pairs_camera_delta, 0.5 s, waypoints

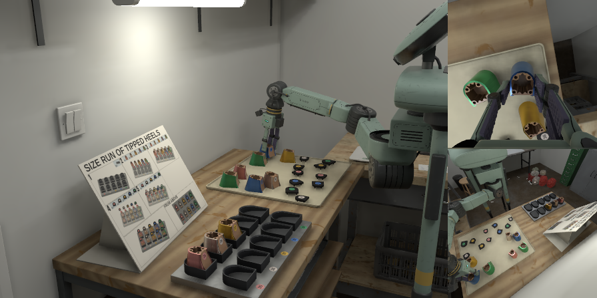R 190 -14 1922, -11 91 39, 65 -23 72, 45. Base. Camera 1451, -2 -96 -29

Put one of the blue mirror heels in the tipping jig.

position x=-16 y=-59 z=-88 rotation rx=-0.7 ry=-1.1 rz=-0.9 grip=-12 | base forward=+0 left=+0 turn_left=+0.0
